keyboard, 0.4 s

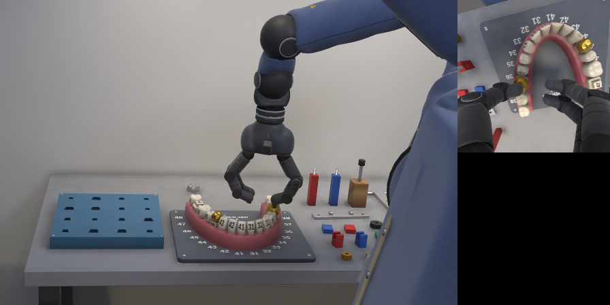R 108 544 1425, -1 100 0, -99 -1 13, 35, tips 0 -30 162, 15 27 160, -15 27 160. Base. Camera 1420, 2 30 95, 100 -7 0

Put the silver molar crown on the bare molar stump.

> a29 r9 w44 e4 x1 thumb 0 1 -2
